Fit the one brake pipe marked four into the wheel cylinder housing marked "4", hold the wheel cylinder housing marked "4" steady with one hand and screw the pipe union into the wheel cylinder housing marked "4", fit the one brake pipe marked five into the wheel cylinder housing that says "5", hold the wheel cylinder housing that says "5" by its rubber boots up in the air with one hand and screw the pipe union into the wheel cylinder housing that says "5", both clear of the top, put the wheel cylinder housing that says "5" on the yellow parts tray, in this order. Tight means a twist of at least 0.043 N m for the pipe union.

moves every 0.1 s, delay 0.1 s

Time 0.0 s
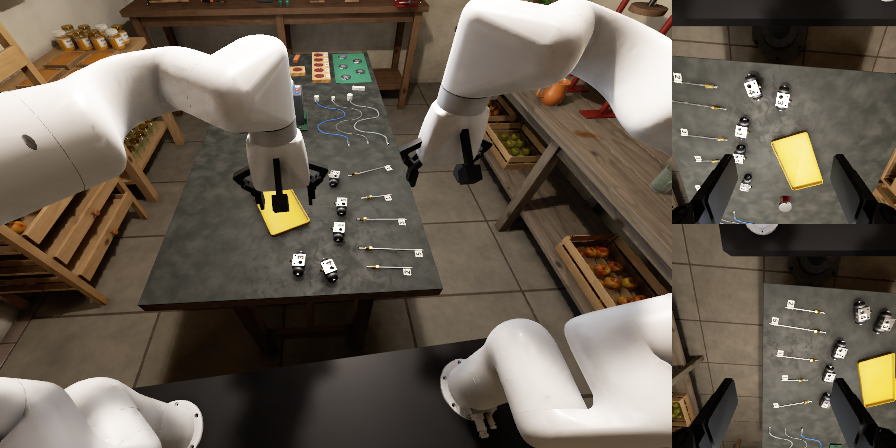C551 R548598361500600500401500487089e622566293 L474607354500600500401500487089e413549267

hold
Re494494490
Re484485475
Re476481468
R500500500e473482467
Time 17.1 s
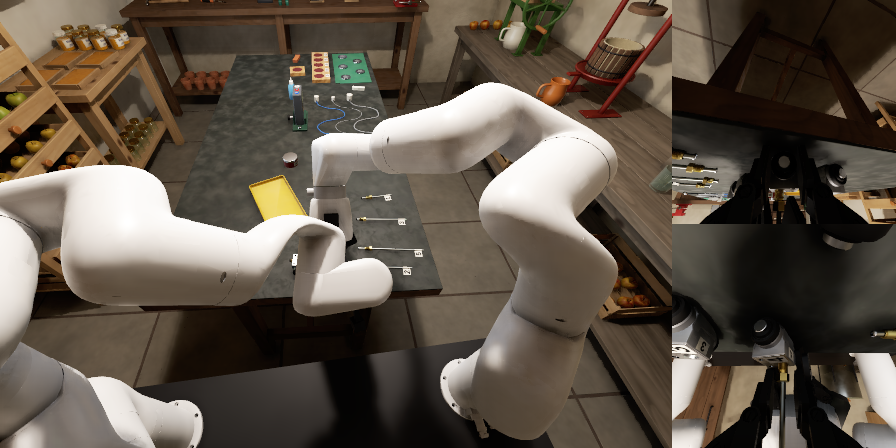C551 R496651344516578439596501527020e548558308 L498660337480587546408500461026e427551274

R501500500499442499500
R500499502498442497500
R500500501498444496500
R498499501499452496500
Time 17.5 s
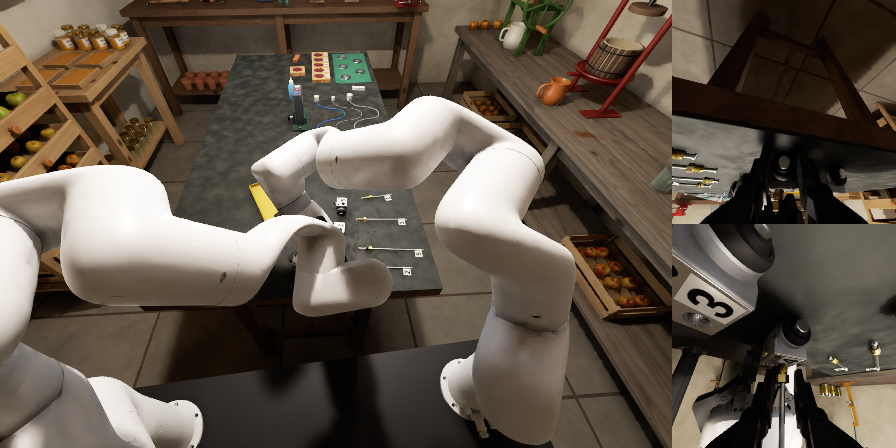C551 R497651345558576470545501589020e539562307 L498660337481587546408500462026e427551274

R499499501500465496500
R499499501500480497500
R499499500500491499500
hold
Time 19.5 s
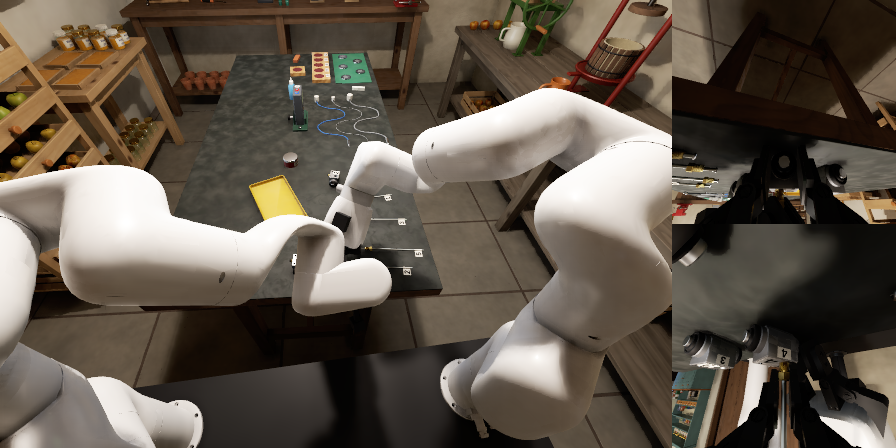C551 R496650345461573444582500443011e565551298 L498660338481587546408500462026e427551274

R501500499501480499500
R500500499502461499500
R500500498503449499500
R500501500502443499500
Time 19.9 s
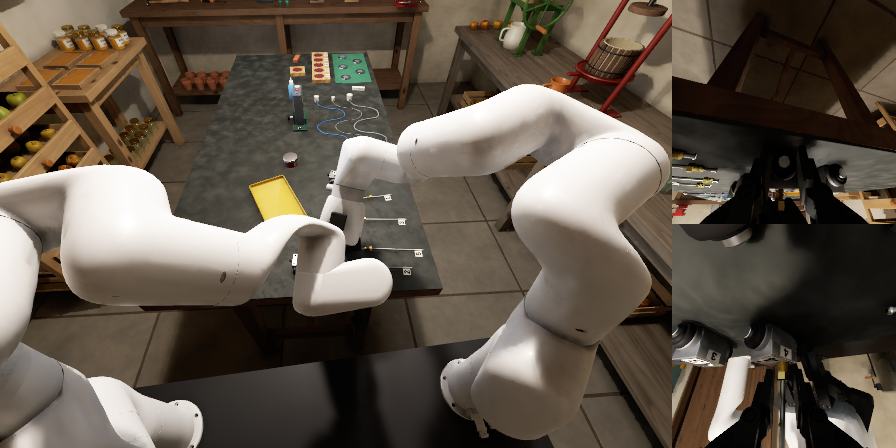C551 R496650344491575435599501487021e555555306 L498660337480587546408500461026e427551274

R501500499501442499500
R501500501500441499500
R500500500499442499500e470514498
R500500501499442498500
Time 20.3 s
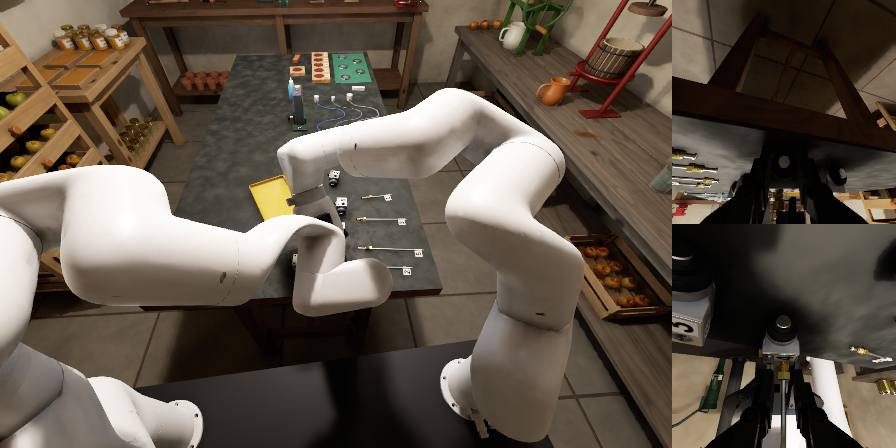C551 R497650344541576450576501564020e541562310 L498660337481587546408500461026e427551274

R500500501499443497500
R499499501500454497500
R500499501500466497500
R500499501501481498500
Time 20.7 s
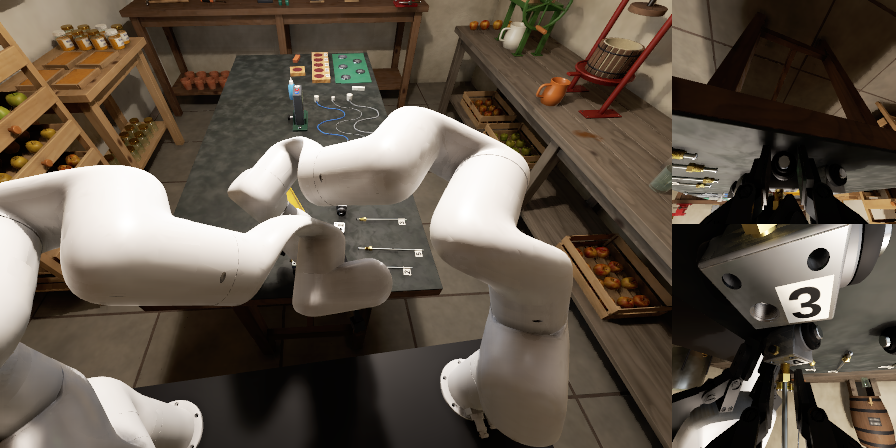C551 R497650345566574486520501598020e538562304 L498660338481587546408500462026e427551274

R499500500501494499480
R500500500500508500500
R500500500500520500500
R501501500500533500500
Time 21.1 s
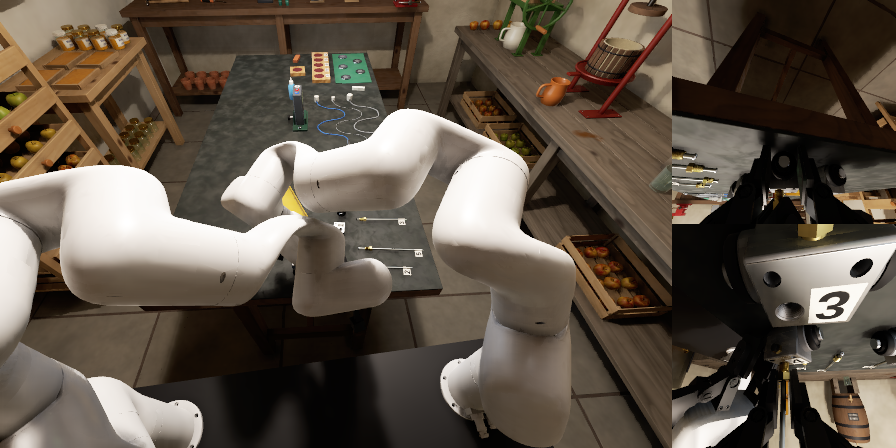C551 R496650345565574481528500596011e537563305 L498660337480586546408500462026e427551274

R501501500500542500500
R501501500499547500500
R500501499499548500500
R500501499499548500500
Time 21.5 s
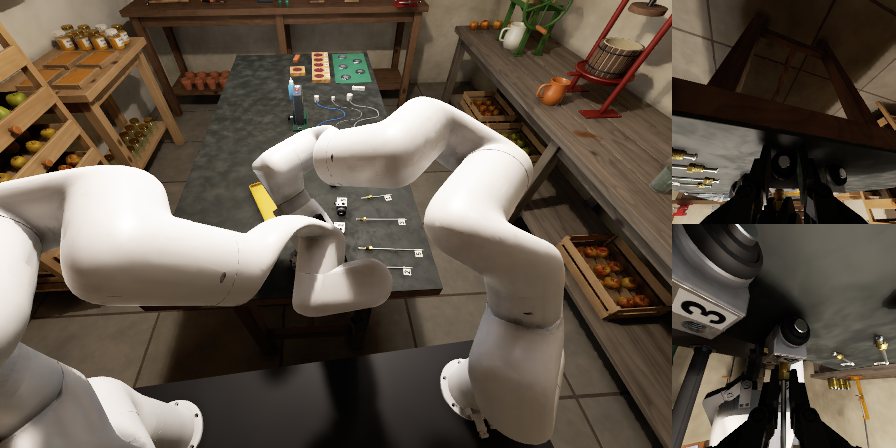C551 R496650345540573445580501560010e540563312 L498660337481587546408500462026e427551274

R500501499500548499500
R499501499500548499500
R499501499500547500500
R499501499499547500500
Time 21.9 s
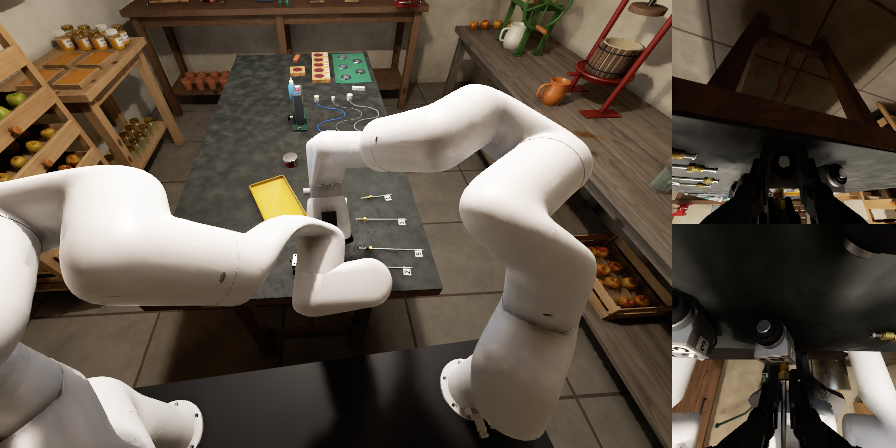C551 R496650345496573432600501494010e552557308 L498660337481587546408500462026e427551274

R499501499499546500500
R500501499499538499500
R500501499499525499510
R500501499500503499500
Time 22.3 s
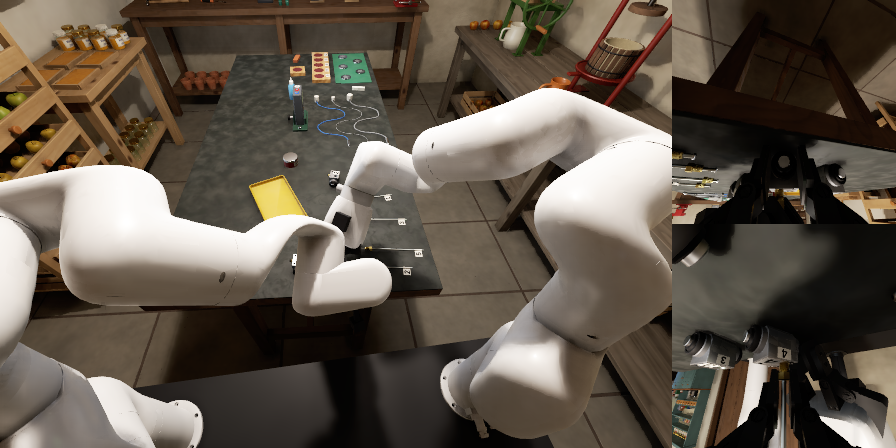C551 R496650345461573444582500443011e564551299 L498660338480587546408500461026e427551274

R500500499501481499500
R499499500503461499500
R501500499503448499500e459517524
R501500499502443499500
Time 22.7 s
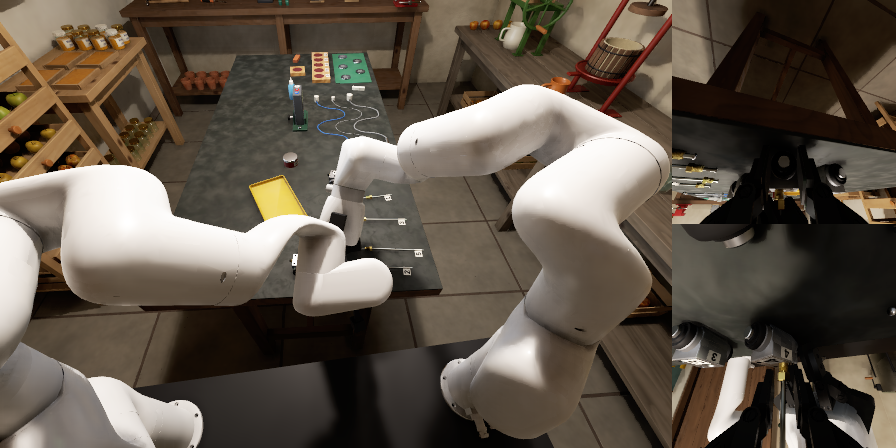C551 R496650344491575435599501488021e554555306 L498660337480586546408500461026e427551274

R501500500501443499500
R500500501500443499500
R500500501500442499500
R501499501499442498500
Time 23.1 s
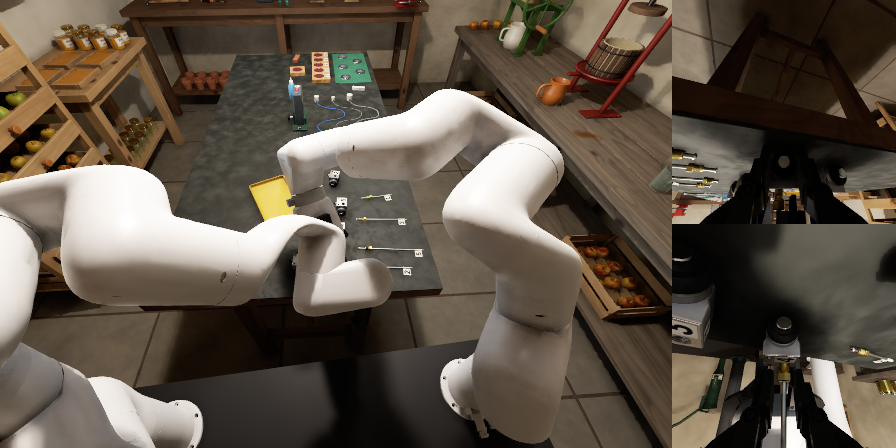C551 R497651344541576450577501564021e541562309 L498660337480586546408500461026e427551274

R500499501499443497500
R499499501500453497500
R499498502500466497500
R500499502500481498500
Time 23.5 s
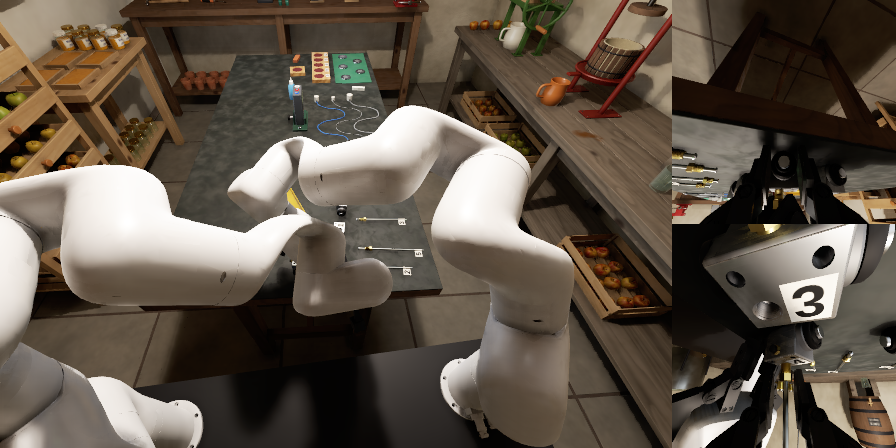C551 R497650345566574486520501598021e538562304 L498660338480587546408500461026e427551274

hold
hold
R500500500
R500500500501501500480
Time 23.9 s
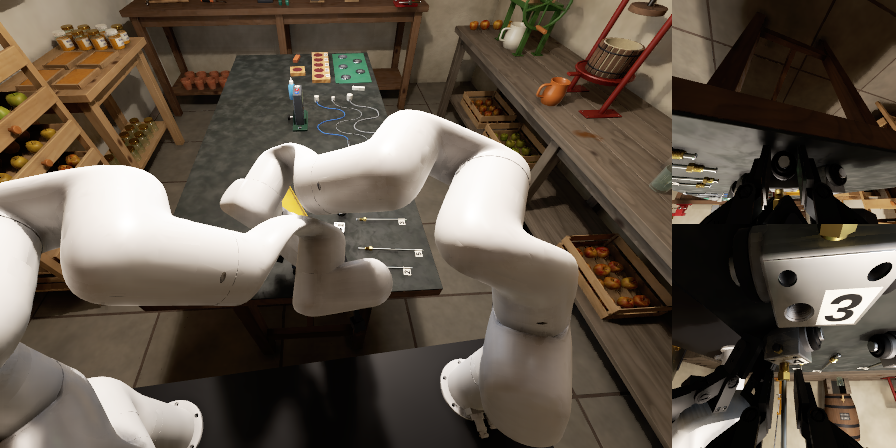C551 R497650345567573490514501599021e538562304 L498660338481587546408500462026e427551274

R500500500501509500500
R500500500500520500500
R500501500499533500500
R500501500500542500500
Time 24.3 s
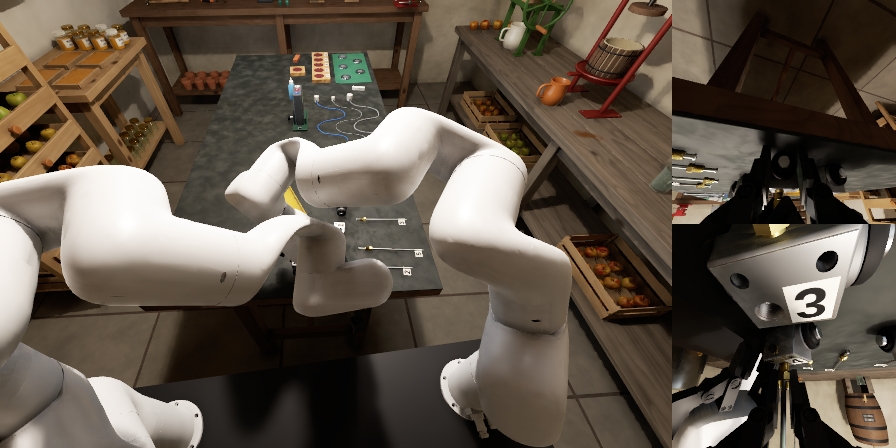C551 R496650345562573472540500591010e537564307 L498660337480586546408499462026e427551274

R500501500500546500500
R500501500500548500500e511497509
R500501499500548500500
R500501499500548500500
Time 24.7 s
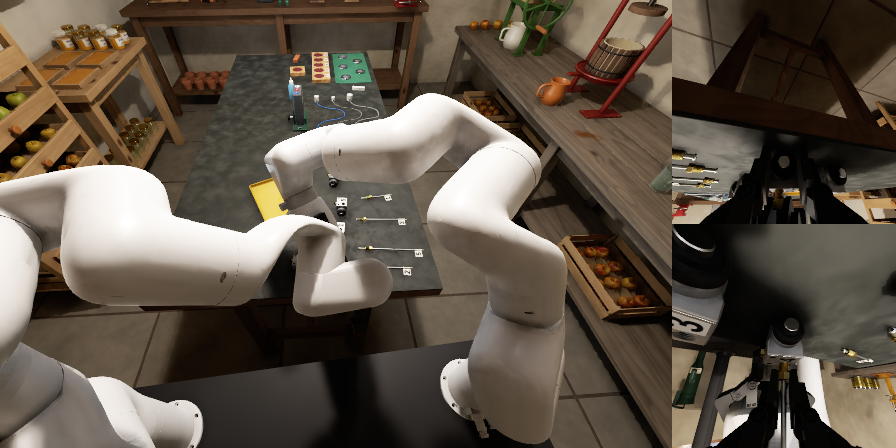C551 R496650345530573439590500544010e542562311 L498660337481587546408500462026e427551274

R500501499499547499500
R499501500499547499500
R499501499500547500500
R499501499500546500500
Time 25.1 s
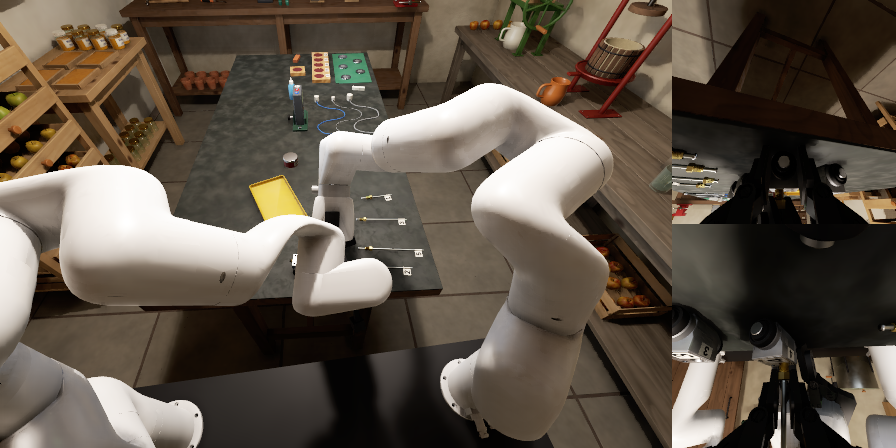C551 R496650345483573434597501476010e555555306 L498660338481587546408500462026e427551274

R500501500499537499500
R500501500499525499510
R500501499500503499500
R501501499502481499500
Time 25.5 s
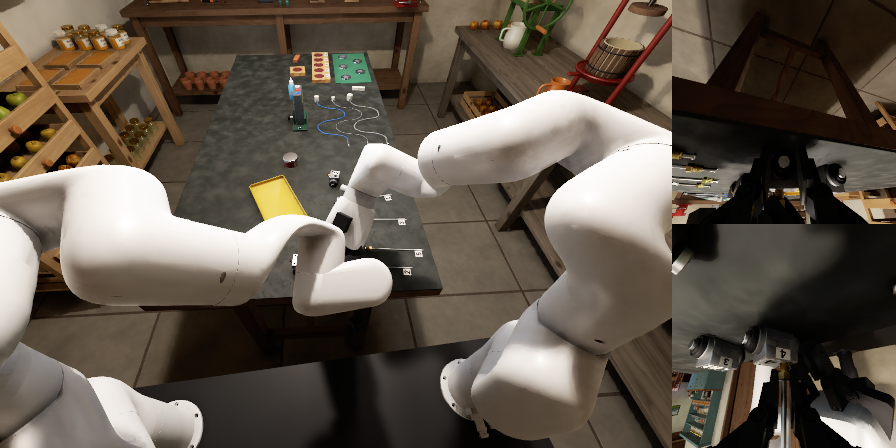C551 R496651345462573443583500445020e563551299 L498660338480586546408500461026e427551274

R499499500503461499500
R500499500503449499500
R500501499502443499500
R502500499501442499500e462520514
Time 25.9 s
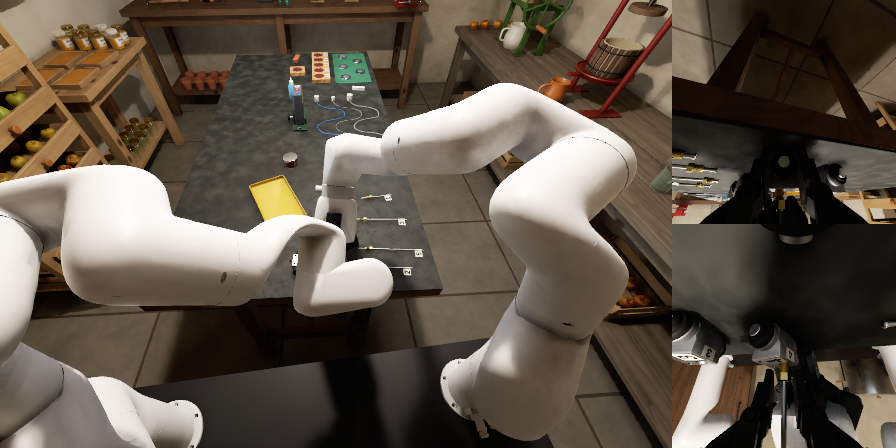C551 R496651344504576435600501508021e551557308 L498660338480586546408500461026e427551274

R500500500500442499500e465518506
R500499500499442499500e472514499
R500500502499442498500e478509492
R500499502499444497500
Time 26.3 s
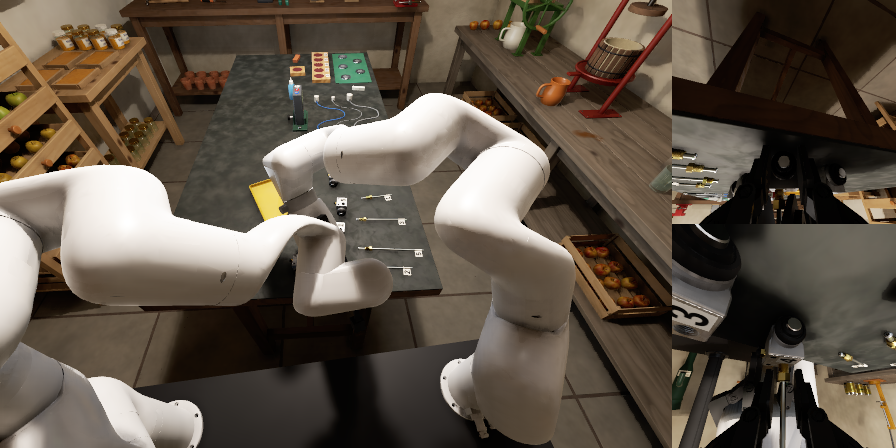C551 R497651345551576460561501579021e539563308 L498660337480586546408500461026e427551274

R499499500500453496500
R499499501500466497500
R499499501500481499500
R500499501501495500480
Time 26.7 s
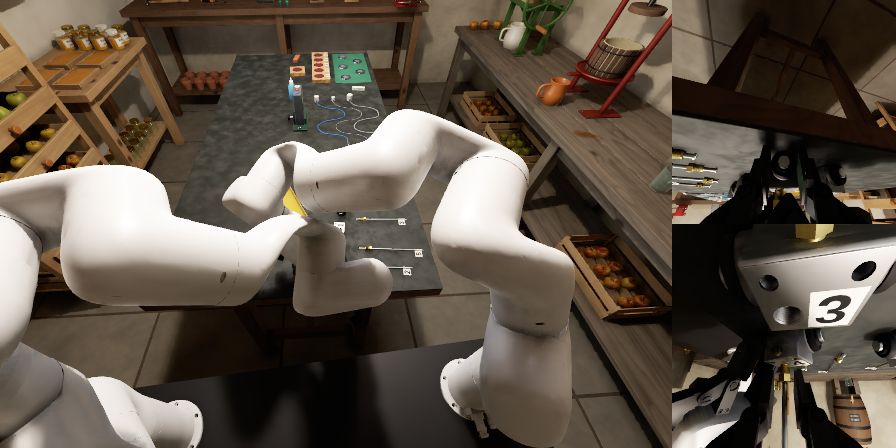C551 R496651345567574490515501599021e538562303 L498660337480586546408500461026e427551274

R501500500501508500500
R500500500500520499500
R500501500500532499500
R500501500500542500500
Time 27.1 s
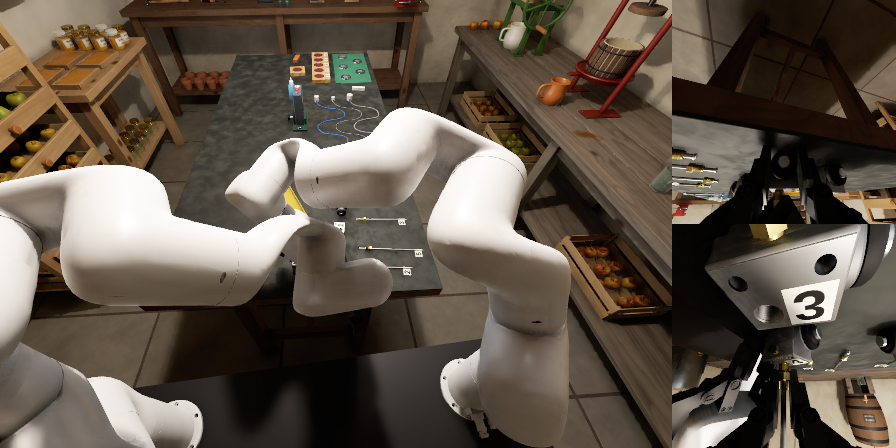C551 R496650345562573473540500591010e537564307 L498660337480587546408500462026e427551274

R500501499500546500500
R500501499499548500500
R500501499500547500500
R500501499500548500500
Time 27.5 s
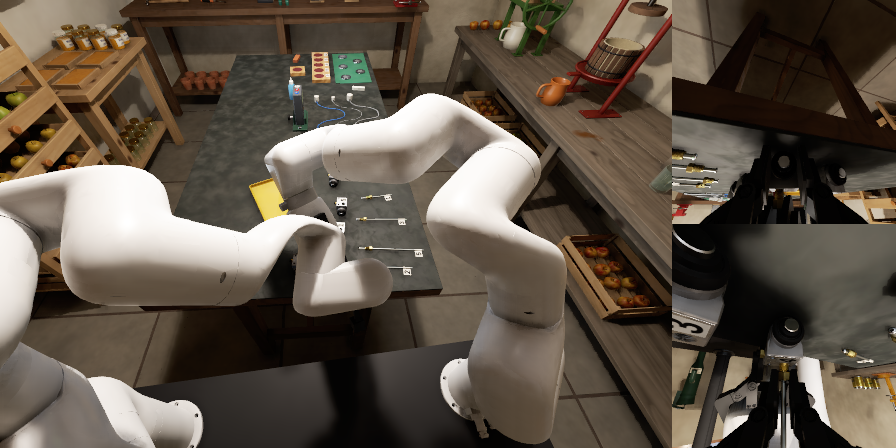C551 R496650345530573439590501545010e542562312 L498660337480586546408499462026e427551274

R499501499500547499500
R499501500499548500500
R499501500499548500500
R500501500499545500500
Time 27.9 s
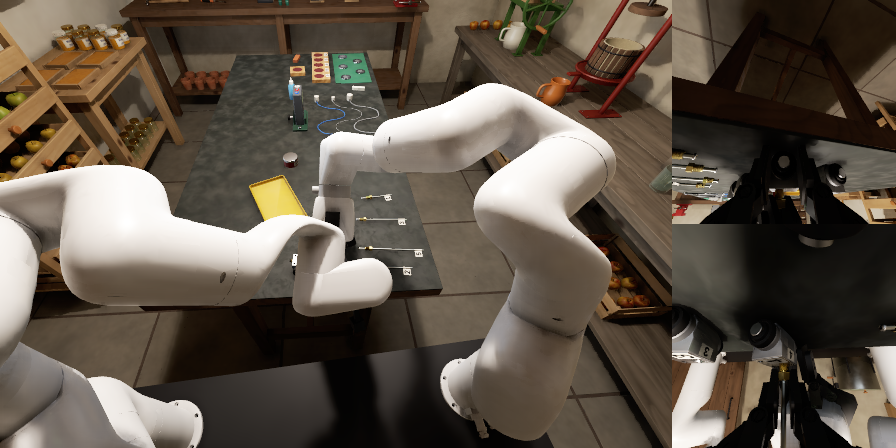C551 R496650345483573434597501476010e555555306 L498660338480586546408499462026e427551274

R500501500500537499500
R500501500500525499510
R500501500500503499500
R500499500501481499500
